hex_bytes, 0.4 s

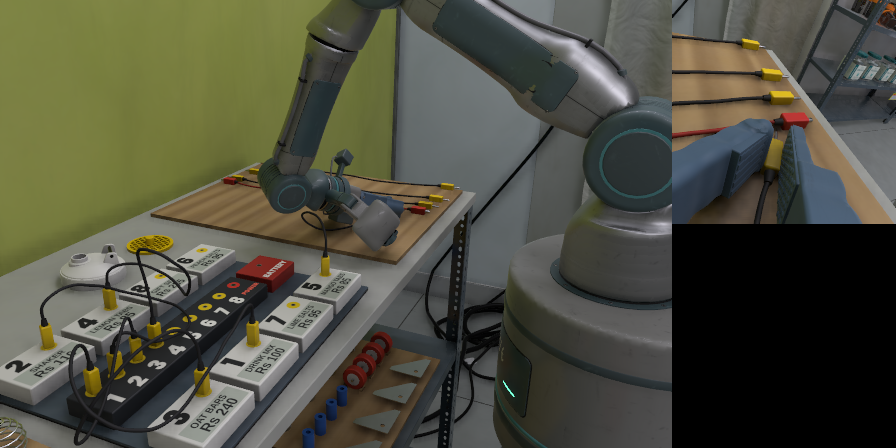R 113 397 1107, 80 34 49, 54 -8 -84, 11. Base. Camera 1283, 0 36 93, 100 0 0

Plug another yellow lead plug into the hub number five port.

A0888D64D86A787720FEB800800800
